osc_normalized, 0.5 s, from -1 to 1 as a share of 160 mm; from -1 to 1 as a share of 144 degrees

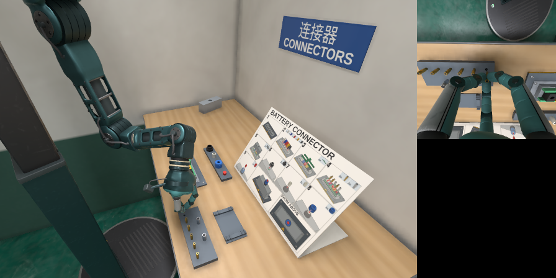R 157 -348 863, 0 0 -100, 80 60 0, 3, tips 0 -9 152, 9 5 152, -9 5 152. Base. Camera -83 -735 1432, 56 60 -56, 72 -69 -2

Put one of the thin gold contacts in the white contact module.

[0.349, 0.437, 0.207, 0.001, 0.001, 0.130, 1.00, 0.000, 0.000, 0.000, 0.000, 0.000, 0.000, 0.000, 0.000, 0.000, 0.000, 0.000, 0.000]
